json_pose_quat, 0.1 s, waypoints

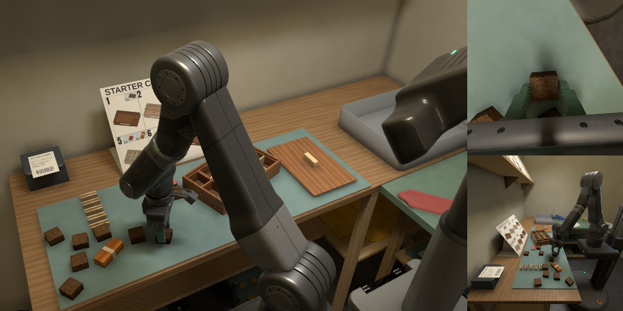R 463 134 879, 0 0 -100, -83 57 0, 41. Base. Camera -312 363 1741, 69 -40 -60, -48 -88 2
{"arm": {"position": [0.463, 0.134, 0.879], "rotation": [0.002, 0.466, -0.885, 0.000], "gripper": 0.041}, "base": [0.000, 0.000, 0.000]}

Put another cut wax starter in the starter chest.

{"arm": {"rotation": [0.003, 0.463, -0.886, 0.000], "gripper": 0.032}, "base": [0.000, 0.001, 0.000]}
